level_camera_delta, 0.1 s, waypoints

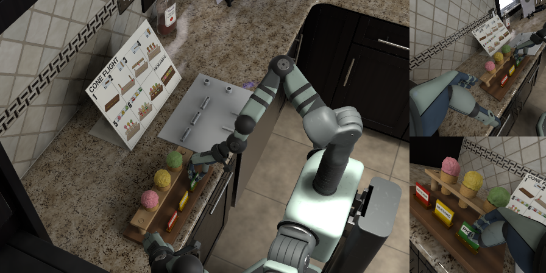R -7 1434 919, -24 90 -37, -95 -15 27, 3, tips 13 31 104, 17 47 105, 3 45 105, -11 42 102. L -78 1248 577, 29 91 29, 71 0 -70, 81, tips 13 10 103, 18 -89 104, 3 -90 105, -11 -90 102. Base. Camera 1506, 2 79 61, 100 -2 0

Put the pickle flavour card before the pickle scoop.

R499501500500500500508t500496500i500504500m500504500r500504500 L500500500500500500500 B500500500
